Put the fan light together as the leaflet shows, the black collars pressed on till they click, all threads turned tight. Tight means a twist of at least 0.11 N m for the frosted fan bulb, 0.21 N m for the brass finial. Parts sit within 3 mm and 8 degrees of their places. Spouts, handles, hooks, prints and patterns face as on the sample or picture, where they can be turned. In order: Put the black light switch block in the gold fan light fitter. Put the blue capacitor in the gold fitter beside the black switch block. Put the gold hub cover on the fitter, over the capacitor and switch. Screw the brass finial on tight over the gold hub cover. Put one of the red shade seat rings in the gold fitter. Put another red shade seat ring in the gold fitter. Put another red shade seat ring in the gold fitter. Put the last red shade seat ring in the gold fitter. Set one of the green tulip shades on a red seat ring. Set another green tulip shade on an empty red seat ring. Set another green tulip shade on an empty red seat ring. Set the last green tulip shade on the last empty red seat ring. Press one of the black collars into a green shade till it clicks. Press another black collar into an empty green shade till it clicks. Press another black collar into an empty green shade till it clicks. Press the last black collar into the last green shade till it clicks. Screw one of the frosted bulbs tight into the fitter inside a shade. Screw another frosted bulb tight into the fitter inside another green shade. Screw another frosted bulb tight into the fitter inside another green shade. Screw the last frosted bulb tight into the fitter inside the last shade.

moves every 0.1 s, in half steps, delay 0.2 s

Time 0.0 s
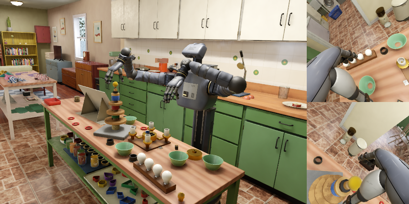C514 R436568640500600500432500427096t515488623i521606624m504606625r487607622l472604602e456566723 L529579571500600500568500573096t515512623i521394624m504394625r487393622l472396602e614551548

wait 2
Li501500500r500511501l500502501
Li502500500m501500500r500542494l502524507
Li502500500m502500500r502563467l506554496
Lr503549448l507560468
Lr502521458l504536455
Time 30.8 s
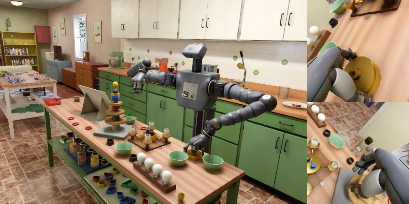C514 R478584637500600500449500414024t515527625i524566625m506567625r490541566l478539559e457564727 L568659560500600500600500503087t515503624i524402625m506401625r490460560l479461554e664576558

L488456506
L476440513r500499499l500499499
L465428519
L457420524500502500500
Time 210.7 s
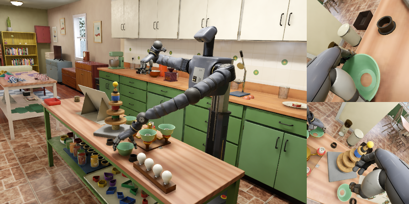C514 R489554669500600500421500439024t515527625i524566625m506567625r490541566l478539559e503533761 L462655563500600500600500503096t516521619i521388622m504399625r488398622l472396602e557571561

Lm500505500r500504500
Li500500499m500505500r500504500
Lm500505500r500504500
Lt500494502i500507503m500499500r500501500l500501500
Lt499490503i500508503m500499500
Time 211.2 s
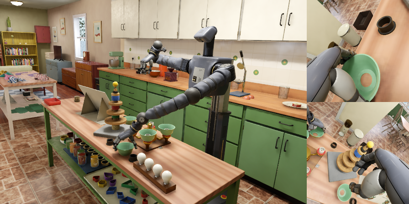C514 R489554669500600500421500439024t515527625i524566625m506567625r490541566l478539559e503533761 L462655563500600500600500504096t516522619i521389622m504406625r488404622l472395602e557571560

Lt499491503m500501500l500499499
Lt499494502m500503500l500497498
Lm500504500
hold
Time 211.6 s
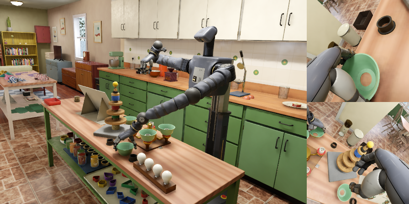C514 R489554669500600500421500439024t515527625i524566625m506567625r490541566l478539559e503533761 L463655563500600500600500504096t516517620i521390622m504404625r488405622l472395601e558571560

hold
L500490500
L498476502
L492460506500506500500e494470490
L487450517500512500500e492468494
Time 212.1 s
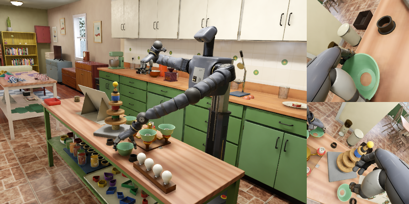C514 R489554669500600500421500439024t515527625i524566625m506567625r490541566l478539559e503533761 L463655563500600500600500503096t516517620i521390623m504404625r488404622l472393600e558570560

L479438537500516500500
L476430557500520500500
L485426569500520500500
L501430576500518500500
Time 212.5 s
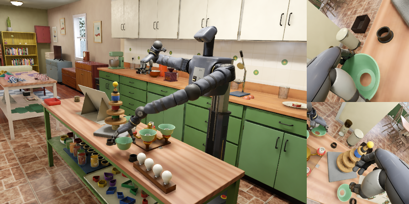C514 R489554669500600500421500439024t515527625i524566625m506567625r490541566l478539559e503533761 L460645567500600500600500496096t516517620i521390623m504404625r488404622l472393600e556564559

L517438581500516500500
L529448587500514500500e500454488
L538464591500510500500e500456492
L540478591502506500500e494466500
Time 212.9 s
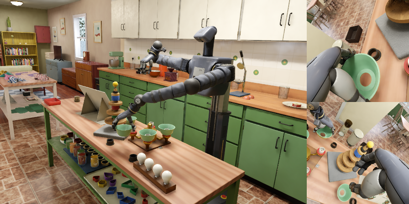C514 R489554669500600500421500439024t515527625i524566625m506567625r490541566l478539559e503533761 L459630583500600500598500482096t516517620i521390623m504404625r488404622l472393600e555555557

L535494581e492484506
L529504567
L520508547
L513508531
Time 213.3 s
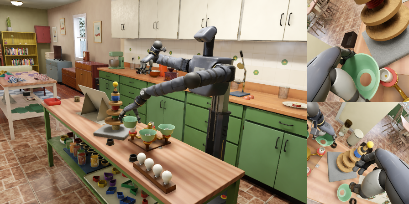C514 R489554669500600500421500439024t515527625i524566625m506567625r490541566l478539559e503533761 L467625601500600500597500477096t516517620i521390623m504404625r488404622l472393600e555548557

L507504516
hold
hold
hold
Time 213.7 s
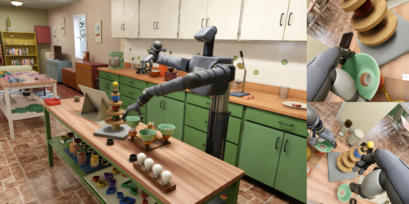C514 R489554669500600500421500439024t515527625i524566625m506567625r490541566l478539559e503532761 L470627609500600500597500478096t516517620i521390623m504404625r488404622l472393600e554549558

L500504500
L500508502
L498510504502500500500
L498510502
L500510502502500500500
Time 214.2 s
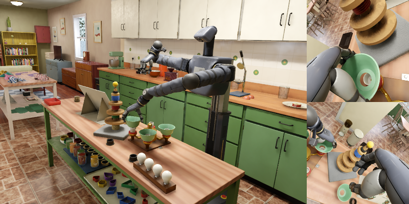C514 R489554669500600500421500439024t515527625i524566625m506567625r490541566l478539559e503532761 L470628609500600501597500477096t516517620i521390623m504404625r488404622l472393600e554550558

L500510502502500500500
L500508502
L500508502
L500510500
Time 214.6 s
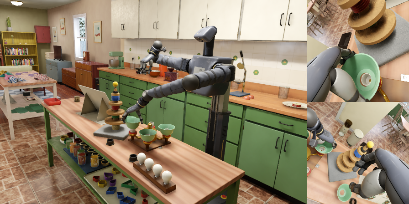C514 R489554669500600500421500439024t515527625i524566625m506567625r490541566l478539559e503532761 L470630610500600502597500478096t516517620i521390623m504404625r488404622l472393600e553552559

L500510500
L500510500t499497501i498506502r500501500
L502510500
L502510500
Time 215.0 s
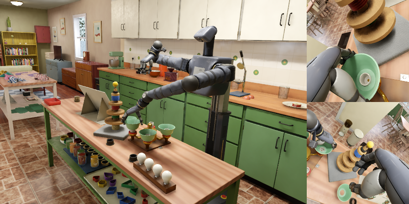C514 R489554669500600500421500439024t515527625i524566625m506567625r490541566l478539559e503532761 L469632610500600502597500478096t516517620i521390623m504404625r488404622l472393600e553553559

L500510500
L500510500
L500510500
L500508498
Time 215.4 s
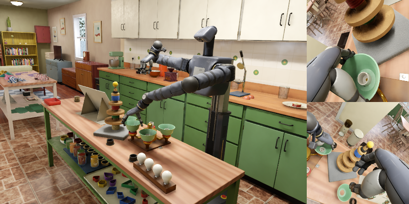C514 R489554669500600500421500439024t515527625i524566625m506567625r490541566l478539559e503532761 L470635610500600502597500478096t516518620i520391623m504404625r488405622l472393600e553555560

L500510500
L500510500
L502510500
Li500505502m501504500
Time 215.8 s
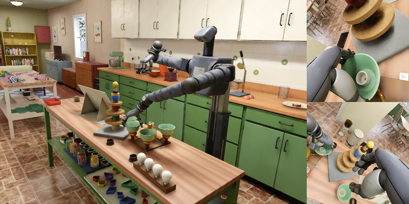C514 R489554669500600500421500439024t515527625i524566625m506567625r490541566l478539559e503532761 L469637610500600502597500478096t516518620i520391623m504404625r488405622l472393600e553556560

hold
hold
Rt500498500i500504500
Rt500483502i501520500m500511501r500499505l501500502
Rt499462498i500538496m500530499r498509529l501500516
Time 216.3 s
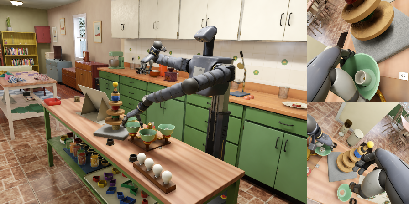C514 R489554669500600500421500439025t515527625i524566625m506567625r490541566l478539559e503532761 L470638610500600502597500478096t516518620i521390622m504404625r488405622l472393600e553557560

Rt500449487i498551485m499546491r496544548l497521540
Rt500456481i497537485m498547484r493580534l490561538
Rt499474484i498524486r499577506l490583505
Rt500489491i499510493m499516490r503541492l493559485
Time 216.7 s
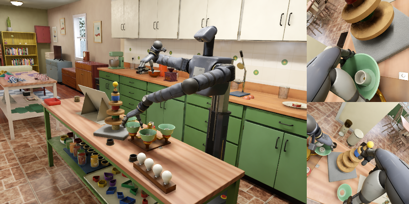C514 R489554669500600500421500439096t515481620i523614617m505606621r486566610l477548593e503532761 L470638610500600502597500478096t516518620i521390622m504404625r488405622l472393600e553557560

Rt501496496r503517491l500523485
Rl501508491
Lt499498500i500503501m500502500
Lt500501500i500501500m500501500
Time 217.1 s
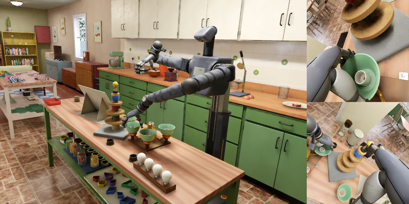C514 R489554669500600500421500439096t515464607i521629607m504630608r487628606l469621588e503532761 L470638610500600502597500478096t516518620i521390622m504404625r488405622l472393600e553557560

Lt500501499i500498499m500498500r500498500l500498499
Lt500502498i500496498m500497500r500497500l500497498
Lt500503498i500495497m500496500r500495500l500496497
Lt500505497i500493496m500488499r500489499l500493494
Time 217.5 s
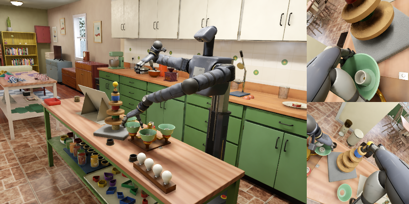C514 R489554669500600500421500439096t515463606i521629607m504630608r487630604l470624585e503532761 L470638610500600502597500478096t516520619i521389622m504403625r488404622l472392599e553557560

Lt497504497i500496497m500482494r500483495l500495497
Lt499500500i500499499r500485494l500499499
Lt502498501i500501500
Li500501500
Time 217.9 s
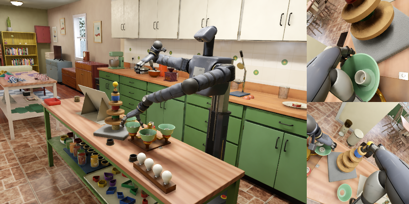C514 R489554669500600500421500439096t515463606i521629607m504630608r487630604l470624585e503532761 L470638610500600502597500478096t514525616i521383618m504388622r488389619l471385594e553557560

R498506502t500507507i500492507m500492507r500492507l502495506 Lt501499500
R494516504500502500500t500512510i500488510m500488510r500489510 L500498500t499500500l499497497
R488534508500504500500i500489509m500489509r500489509l501495505
R482554513500506500500t500507505m500495504r500495504l501495505
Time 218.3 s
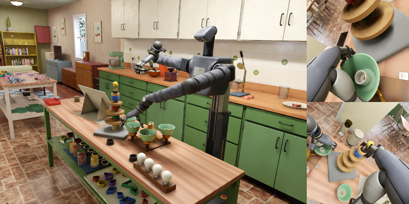C514 R489555669500600500421500439096t515467610i521625611m504626612r487626608l471621588e503533761 L470638610500600502597500478096t516522617i521384618m504383619r488383616l472389598e553557560

R475572517500508500500t500499499i500499500m500500499r500498502 L500492500
R469586521500510500500t500501500i500497501m500499500 L500482500e500482496
R467594523500510500500t500499499i500499500m500499501 L500470500
R467596523500510500500t500502501i500501499m500501500 L502464500
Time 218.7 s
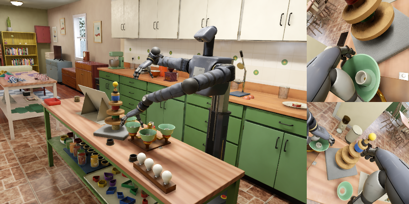C514 R484568672500600500418500443096t515475616i521617617m504619617r487619615l472615595e505537765 L470637610500600502597500478096t515522617i521384618m504383619r488383616l472389598e553557560

R467596523500508502500t500504502i500498502m500498501 L506456492500498500500
R467596523500508502500t500500501i500501500m500499500 L515448479500496500500
R467594521500506500500t500503501i500499500m500498501 L527438465500496500500
R467594521500506500500t500499499i500501499m500501500 L536432453500496500500e540448454
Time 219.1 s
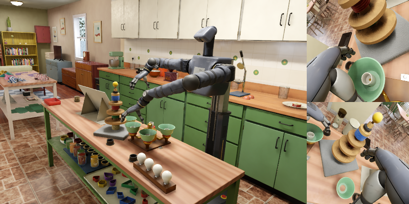C514 R477588677500600500415500448096t515478617i521616618m504617618r487618615l472615595e510544770 L470628608500600502598501479096t515522617i521384618m504383619r488383616l472389597e554552558

R467594521500506502500m500501500 L540428444498494498500
R467594523498506502500 L542428440498494498500
R467596523498504500500t500499500 L544428440
R465594523500504500500e494514492 L544428440500498500500
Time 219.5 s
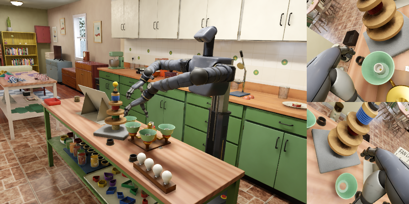C514 R470609682500600500412500452096t515477617i521616617m504618619r487618615l472615595e512549772 L478614598500600501598500483096t515522617i521384618m504383619r488383616l472389597e562542549

R467594521e489518486 L544426442500496500500
R465590521500502502500 L544428440
R471586521 L540434444498498498500
R475570517 L534442451e553472480
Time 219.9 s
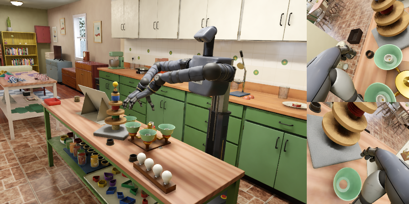C514 R462629687500600500411501454096t515477617i521617617m504618619r487618615l472615595e511553770 L487598585499600501599501485096t515522617i521384618m504383619r488383616l472389597e576533539

R480552513 L526454461e541478486
R484536509 L519468473
R492522504500502500500 L511484486
R496508502 L506494494
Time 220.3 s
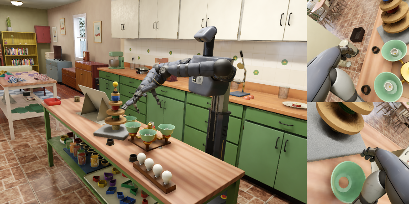C514 R457643690500600500411500454096t515477617i521617617m504618619r487618615l472615595e510558767 L494587576500600500599500486096t515522617i521384618m504383619r488383616l472389597e588528535

hold
hold
hold
R500512498
R502526498
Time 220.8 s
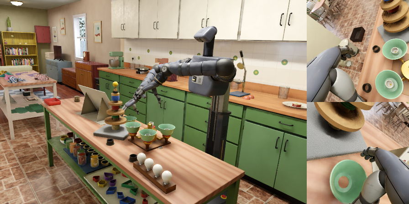C514 R456645691500600500411500455096t515477617i521617617m504618619r487618615l472615595e509559767 L495586574500600500599500486096t515522617i521384618m504383619r488383616l472388597e590527534

R502536498
R500540498
R500534498
R500524500
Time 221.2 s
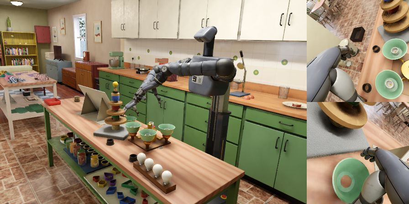C514 R457650691500600500411500455096t515477617i521617617m504618619r487618615l472615595e509562765 L495586574500600500599500486096t515522617i521384618m504383619r488383616l472388597e590527534

hold
hold
hold
R500500500t500505503i500496503m500495503r500493504l500495504
